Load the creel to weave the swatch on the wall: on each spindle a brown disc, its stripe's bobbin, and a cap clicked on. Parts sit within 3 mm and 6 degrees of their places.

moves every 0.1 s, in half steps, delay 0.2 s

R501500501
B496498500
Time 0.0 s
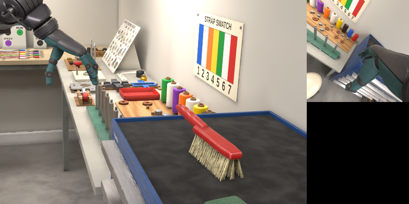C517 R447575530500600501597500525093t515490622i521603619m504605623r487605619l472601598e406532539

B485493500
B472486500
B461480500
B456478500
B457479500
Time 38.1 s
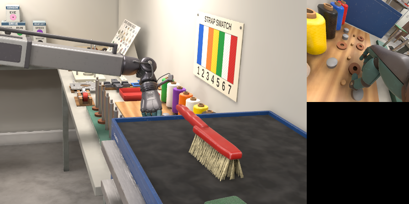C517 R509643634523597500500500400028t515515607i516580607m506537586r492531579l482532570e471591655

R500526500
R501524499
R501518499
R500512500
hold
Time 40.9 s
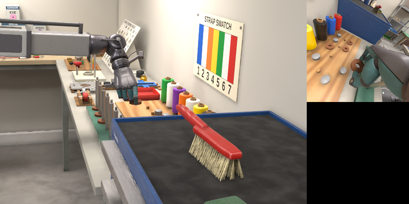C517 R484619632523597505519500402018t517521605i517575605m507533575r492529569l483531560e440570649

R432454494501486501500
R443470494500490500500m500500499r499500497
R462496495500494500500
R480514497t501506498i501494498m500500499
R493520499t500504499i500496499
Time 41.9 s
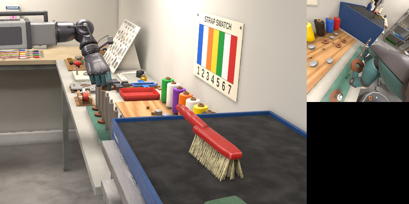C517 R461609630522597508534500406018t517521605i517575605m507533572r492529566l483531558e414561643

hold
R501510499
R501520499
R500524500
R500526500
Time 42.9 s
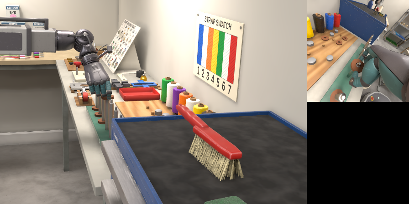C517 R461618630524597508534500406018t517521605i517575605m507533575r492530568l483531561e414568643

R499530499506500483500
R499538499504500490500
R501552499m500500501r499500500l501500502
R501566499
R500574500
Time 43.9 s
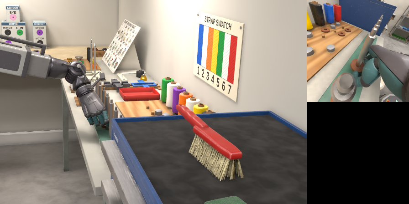C517 R461644630537592513534500406017t517521605i517575605m507533575r492529567l483531560e407592641

Rm500500502r500501500
Rm500500503r500500501l501500503
hold
Rt500502499i500498499
Rt500501500i500499500m500500499r500500499l500500499
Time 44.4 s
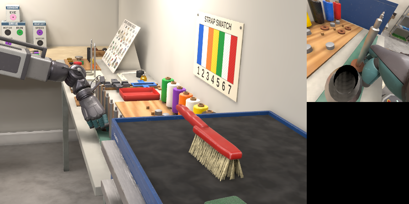C517 R461646630537592513534500406018t517521606i517575605m507533575r492529568l483530560e407595641

R500498500t500499500i500501500
hold
Rt500499501i500501500
Rt500499501i500501500
R503498500t499497501i499503500
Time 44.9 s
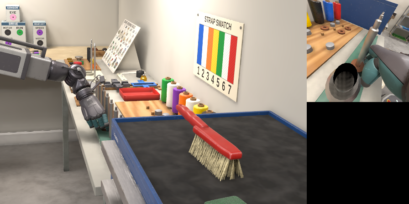C517 R461646630537592513534500406019t517520606i517576605m507533574r492529567l482530560e407594641

R501484499t499496501i499504502m500501504r500500503l500500502
R501464499t499496501m500502508r499501505l500501506
R501438499m500502508r499502505l500501505
R501420499m500502508r499502505
R503406500r500501503l500501502
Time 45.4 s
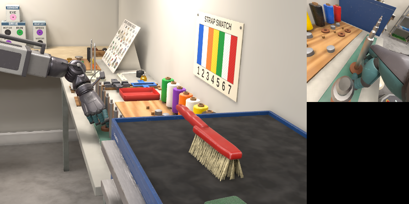C517 R461640630537592513534500406026t516515607i516580607m507534580r492530571l482531563e407591641

R503402500m500501504r500501503l500501502
R507410499r500500504l500501506
R516426496500498500500r500500503
R540450492500494500500
R564472488500492500500
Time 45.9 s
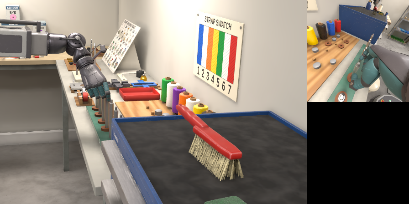C517 R462615630536592513534500406028t516515608i516581607m507536586r491531577l482532568e407571641

R585492484500490500500
R599508481500488500500
R603520480500486500500
R602528481500486500500
R599532481497488500500
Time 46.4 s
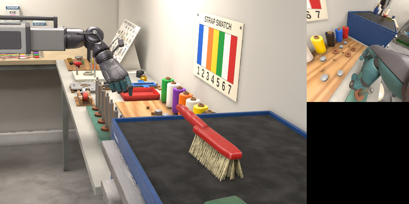C517 R482611626534593516543500410028t516515608i516580607m507536587r492531578l482532570e423565637

R596534481499488499500
R596538481500486500500
R595540483500486500500
R594546481500486500500
R591552484500486500500
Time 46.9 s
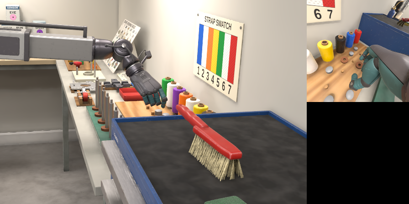C517 R509620622531593520554500416028t516515608i516580607m507536587r492531578l482532570e449572630

R579556484499488499500
R568564487499490499500
R545560492500492500500
R521552496
R507536499
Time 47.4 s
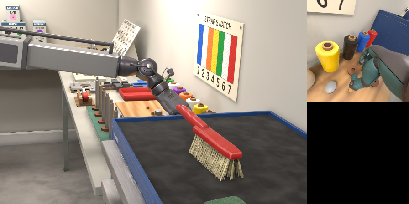C517 R531635618528593523563500422028t516515608i516581607m507536587r492531578l482532570e471585624

R503520500
R500510500
R500504500
R500502500
hold
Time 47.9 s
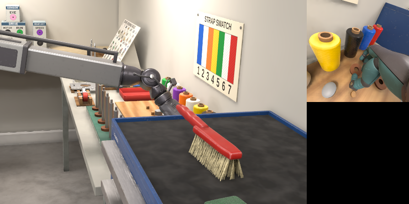C517 R532642617527593523564500423028t516515608i516580607m507536587r492531578l482532570e474592623

hold
hold
R501512499
R500524497
R500528497
R501526499
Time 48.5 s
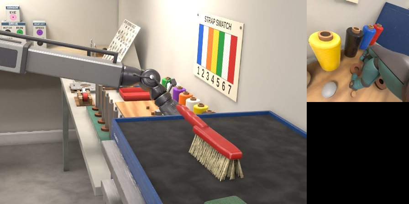C517 R532643617527593523564500423028t516515608i516580607m507536587r492531578l482532570e474593623

R500520500
R500512500
R500506500
R500506500
hold
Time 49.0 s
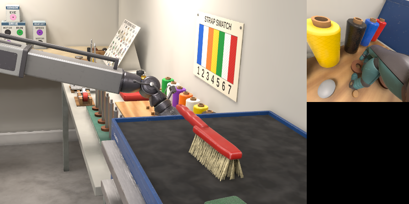C517 R532649617527593523564500423028t516515607i516580607m507536587r492531578l482532570e474598623

hold
Rt500504498i501497498
R500508500t500505498i501495498
Rt500505498
Rt500505498i500496500
Rt500505498i500495500
R500502500t500502500i499500500
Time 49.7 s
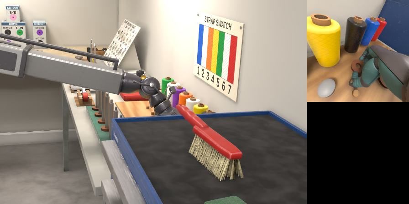C517 R532649617527593523564500423021t517520605i517576605m507536587r492531578l482532570e474599623

R500496500t499502500i500497499m500500499r500500499l501500500
R500486500t500504499i501494498m500499496r500499496l501500497
R499474499t500505499m500498496l502499496
R493466499t500503499i500497499m500498496r500499496
R475454497500504500500m500498496r500499496l501499496
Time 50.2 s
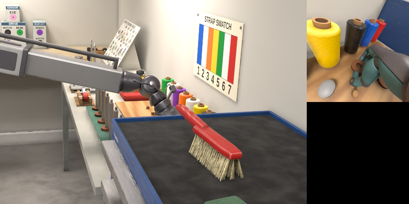C517 R532647617527593523564500423018t517522605i517575605m507535584r492531577l482532569e474598623

R455444497500508500500i500498500m500498496r500499496
R436440495500510500500m500499496r500499496l501500497
R422442492500512500500i500497499m500500497r500499496l501500498
R415444491500514500500t500504499i500496498m500500497r500499496l501500498
R415448491499516501500i501495498m500499496r500499496l501500497
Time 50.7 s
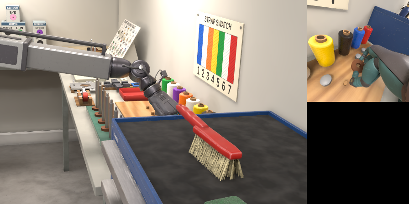C517 R520633616529593521559500419017t517522605i517576605m507533579r492530572l483531563e464586623

R414450492499516501500t501505499i501494499m500499496r500499496
R414452492501514501500t501506499i501494499m500499496r500499496l501500497
R412452491501514501500m500500497r500500496l500500498
R411452489499514501500t500508498i501493498m500500497
R411456489499514501500l500501499
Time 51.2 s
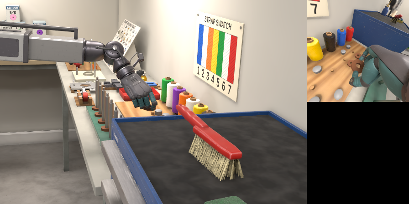C517 R496619614532593517547500412016t517522605i517574605m507532573r492528567l483530559e442573625

R411456492501514501500m500501498r500501497
R419464492501512501500
R431472492499510501500
R449488494499506501500
R472504497
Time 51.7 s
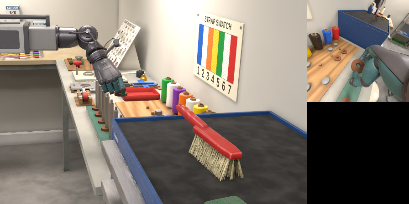C517 R473607611534593513536500407016t517522605i517574605m507533570r492529564l483531557e420563625

R489512497t501506498i501494499
R499514499t500504498i500497499
R501510499t500503499m500500503r499500501l501500503
R501506501i500497499m500500504r499500502l501500504
Rm500500505r499500503l501500504
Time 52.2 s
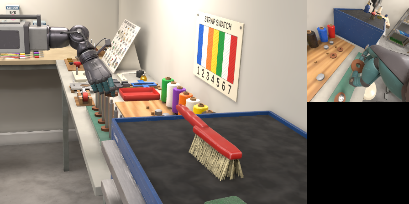C517 R467609610534593512534500406017t517522605i517575605m507533570r492529564l483531557e412563625

Rl501500504
R501500499
hold
R501502499
R503512497
R504522499
R503526500
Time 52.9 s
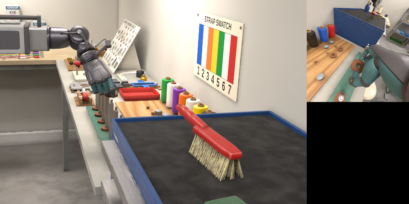C517 R467609611534593512534500406017t517522605i517575605m507533575r492529569l483531561e412564625

R501528499
R501532499
R501538499501500499500
R500552500501500496500
R500568500501500496500
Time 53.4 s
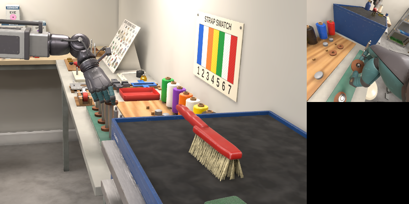C517 R467617610534593512534500406017t517522605i517575605m507533575r492529569l483531561e413570625

R500578500m500500501r500500499
R501582499501500499500t500505498i500496499r500500498l501500501
R501576499i501495499m500500498r500500497l501500499
R501562499t500506498i501494499m500500497r500500496l501500498
R500542500t500506498m500500496l500500498
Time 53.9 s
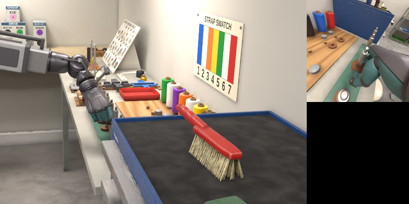C517 R467635610537592513534500406017t517522605i517575605m507533576r492529569l483531561e412586625

R500526500m500500496r500500496l500500498
R501512499t500503499i500497499m500500498l501500500
R501504499m500500502r500500499l501500502
Rm500500504r499500501l501500503
Rr499501502l501500504
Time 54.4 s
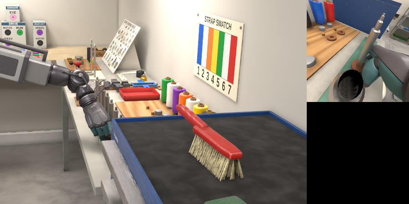C517 R467646610537592514534500406017t517522605i517575605m507533571r492529565l483531558e412594625

Rt500502499i500497499r500500501l500500502
Rt500501500i500499500m500500499r500500499l500500499
R501498499t500499500i500501500m500500498
Rr500500498
Ri500501500
Rt500499501i500501500
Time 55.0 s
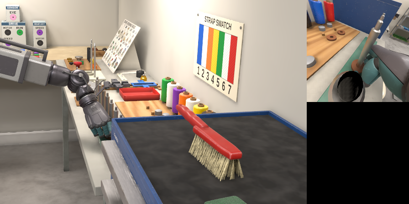C517 R467646610537592514534500406018t517521605i516576605m507533574r492529567l482531559e412594625

R500498500t499497501i499503500
R500484500t498493503i499505503m500501504r500500503l500500502
R501464499i499503502m500502508r500500505l500501505
R503440500t499497501m500503509r500499506l500501506
R501422501m499502508r499500505l501500507
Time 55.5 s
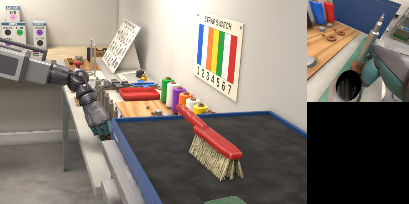C517 R467644610537592514534500406023t516518606i516579606m507533573r492529567l482531559e412593625

R500408500m499502506l500500506
R501400499m500501504r499501503l500501505
R506402497m500501503r500501502
R513406499r500501502
R530422496r500501502l500501502
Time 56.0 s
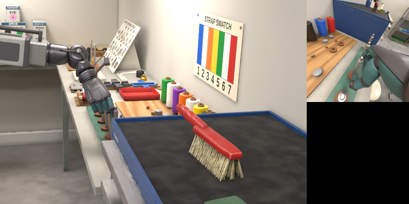C517 R467622610537592514534500406028t516515607i516581607m506536585r491529575l482531567e411574624

R548446492r500501501l500501502
R572478488r500501501
R589504485500502500500
R595528485500510500500
R592542485500518500500
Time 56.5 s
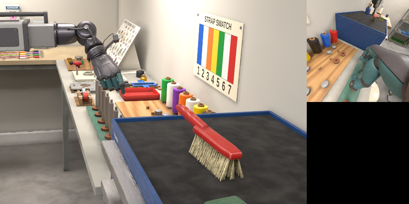C517 R477604609536592514534500406028t516515607i516581607m506537587r492531578l482533570e421560623

R588552487499524501500
R582560487499528501500
R574568489499530501500
R565576492499528501500
R550582493499526501500
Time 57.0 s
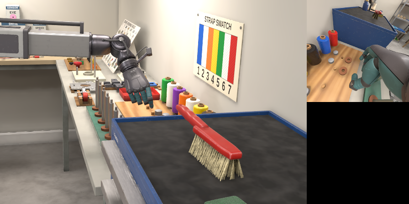C517 R502616605537593507517500401028t516515607i516581607m506537587r492531578l482533570e450569625

R537584495500526503500
R520570497501520501500
R508554500500510500500
R501532499500504500500
R499518499
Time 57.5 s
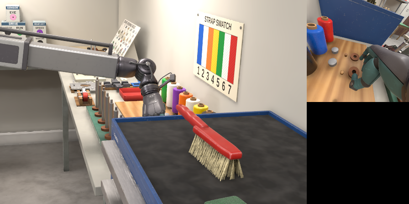C517 R514637603536593498493500400028t516515607i516581607m506537587r492531578l482533570e470588629

R500508500
R500504500
hold
R501500499
hold
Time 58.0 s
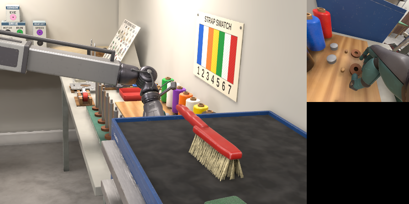C517 R514643603536593497491500400028t516515607i516581607m506537587r492531578l482533570e471593629

hold
R501510499
R503522500
R501526501
R500526500
R500520500
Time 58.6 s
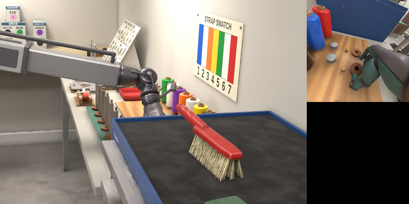C517 R514645603536593497491500400028t516515607i516581607m506537587r492531578l482533570e471595629

R501512499
hold
hold
R501506499t501504499i501497498
Rt501505498i501495498
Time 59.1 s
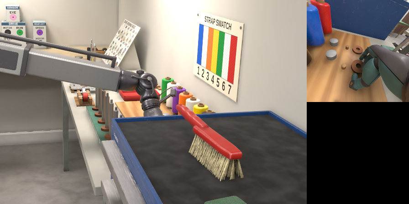C517 R514649603536593497491500400028t516515607i516580607m506537587r492531578l482533570e471598629

hold
Rt500504498i500497499
Rt500503499i501495500
Rt500502500i500497499r500500499
R500494500t500504500i501494499m500498497r500499496l501499498
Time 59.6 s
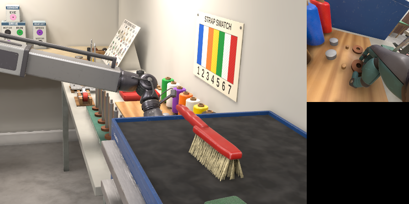C517 R514649603536593497491500400021t517521605i516577605m506537587r492531578l482533570e471599629

R500482500t500506499i501493497m500498496l501499496
R500468500i501493498m500498496r500499496l502499496
R499456499500496500500t501507498i501493498m500498496r500499496l502499496
R490436496500486500500m501498496r500499496l501500496
R477418491500478500500t501505499i500495499m501499496r500499496l501499496
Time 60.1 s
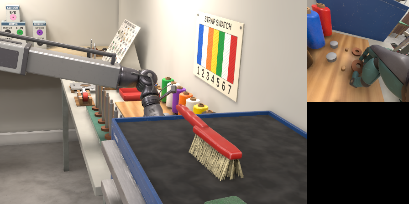C517 R514644603536593497491500400018t516521605i517574605m506534583r492530575l483532566e471595629

R459410487500472500500t500503499i500497499m500499496r500499496l501499496
R444414482500468500500m500499496r500499496l500500498
R430422477500466500500m500500497
R421434474500468500500t501504499i501495499m500500497r500500497
R414442472500468500500r500500497
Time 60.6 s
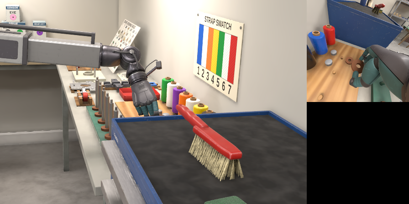C517 R503622600535593506516500401017t517521605i517575605m507532577r492529570l483531560e456576623

R410448471500468500500t501505499i501494498m500500497r500500496l501500499
R414458472500470500500t500506499i501493498m500500497l501500498
R424466477500474500500t500507499i501492498m500500497r500500496
R442484484500484500500i501493498m500500497l500500499
R462500487500492500500t501507498i501493498r500500497
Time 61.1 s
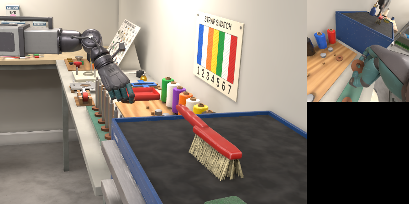C517 R479607593532593516544500410017t517521605i517575605m507533573r492529566l483531558e426563609

R483512494i501494498
R497516497t501504499i500496499
R501512499t500503499i500497499m500500503r499501500l501500502
R503506500m500500504r499501501l501500504
Rm500500505r499501502
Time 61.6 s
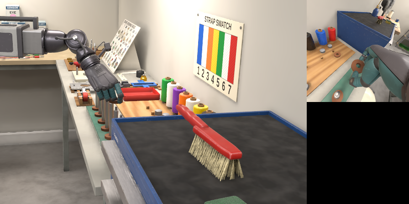C517 R472608591531593518550500413017t517521605i517575605m507533570r492529564l483531557e415563605

Rl501500504
hold
R501502499
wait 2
R501510501m500501501r500500499
R500522503
